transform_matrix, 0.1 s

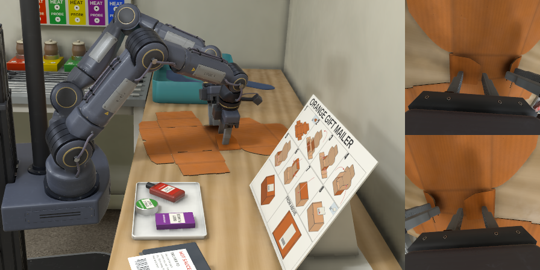R 541 -63 33, 0 31 -95, 0 -95 -31, 44. L 541 65 33, 0 -31 -95, 0 -95 31, 44. Base. Camera 84 -1623 677, 22 90 -37, 97 -23 3
right matrix: 1.000 0.002 -0.001 0.541 0.002 -0.949 0.314 -0.063 0.000 -0.314 -0.949 0.033; gripper: 0.044
left matrix: 1.000 -0.001 -0.002 0.541 -0.002 -0.951 -0.310 0.065 -0.001 0.310 -0.951 0.033; gripper: 0.044
base: 0.000 0.000 0.000

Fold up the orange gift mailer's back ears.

right matrix: 1.000 0.002 0.000 0.541 0.002 -0.981 0.193 -0.085 0.000 -0.193 -0.981 0.049
left matrix: 1.000 -0.002 0.003 0.541 -0.002 -0.983 -0.184 0.087 0.003 0.184 -0.983 0.049
